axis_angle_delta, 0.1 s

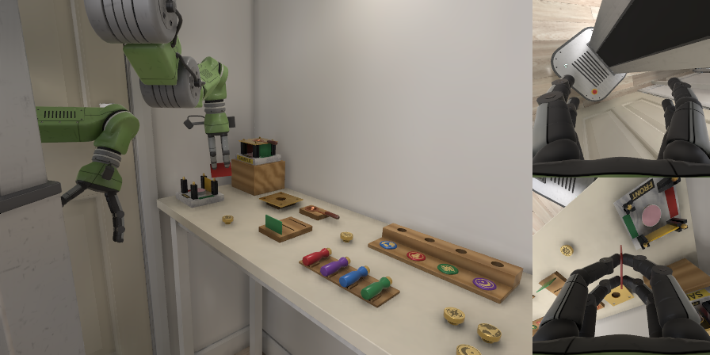R 481 -122 129, 3 -6 -100, 88 48 0, 0, tips 18 -6 146, 18 7 146, -18 6 146, -18 -6 146. L 115 31 50, -53 2 -85, -65 64 41, 126, tips 18 74 147, 18 -74 147, -18 -74 147, -18 74 147. Base. Camera -425 -572 370, 91 31 -27, 32 -95 1

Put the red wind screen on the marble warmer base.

right position: 1.5 3.9 0.0; rotation: -0.02 -0.04 1.00 9.5; thumb: 0.0 2.5 -1.5; index: 0.0 -3.5 -2.4; middle: 0.0 -3.3 -2.2; ring: 0.0 3.3 -2.2
left position: 0.0 0.0 0.0
base: 0.0 0.0 0.0
